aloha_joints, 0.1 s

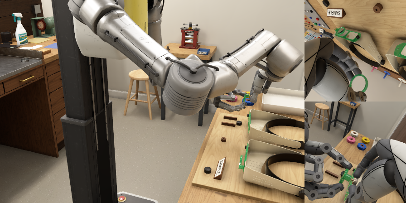R joints 56 33 -52 99 97 -70 -25, 548 17 1051, -28 6 -96, -5 100 8, 5, tips 17 36 122, 18 67 124, 7 47 76, -11 44 68. L joints 1 15 -52 124 -24 -53 -77, 517 30 1031, 99 11 -9, -4 86 51, 30, tips 14 -24 134, 24 -70 135, 7 -70 135, -11 -47 60. Torso joints 880. Base. Camera 571 -1009 1466, -33 85 -40, 93 36 0
[0.015, 0.270, -0.913, 2.161, -0.427, -0.917, -1.344, 0.29, 0.014, -0.024, 0.134, 0.024, -0.070, 0.135, 0.007, -0.070, 0.135, -0.011, -0.047, 0.060, 0.974, 0.582, -0.916, 1.722, 1.691, -1.227, -0.429, 0.05, 0.017, 0.036, 0.122, 0.018, 0.067, 0.124, 0.007, 0.047, 0.076, -0.011, 0.044, 0.068, 0.880, 0.000, 0.000, 0.000]

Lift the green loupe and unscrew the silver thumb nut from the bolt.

[0.219, 0.291, -1.050, 2.196, -0.401, -1.435, -1.636, 0.14, 0.012, -0.061, 0.121, 0.022, -0.048, 0.126, 0.006, -0.056, 0.129, -0.011, -0.047, 0.060, 1.083, 0.549, -1.019, 1.710, 1.619, -1.328, -0.296, 0.06, 0.017, 0.035, 0.122, 0.018, 0.068, 0.124, 0.007, 0.047, 0.078, -0.011, 0.044, 0.070, 0.881, 0.000, 0.000, 0.000]
